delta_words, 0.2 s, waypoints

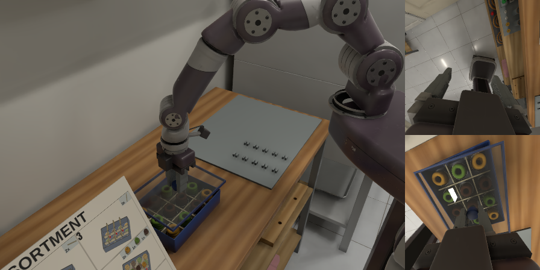R -67 627 687, 0 100 1, -73 -1 69, 27. L 202 460 177, 0 100 0, -40 0 91, 94. Base. Camera 727, 0 56 83, 100 0 0

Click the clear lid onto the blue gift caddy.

R left 6 down 3 near 14 ccw 3 close 9 L right 0 tipaway 0 B500500500
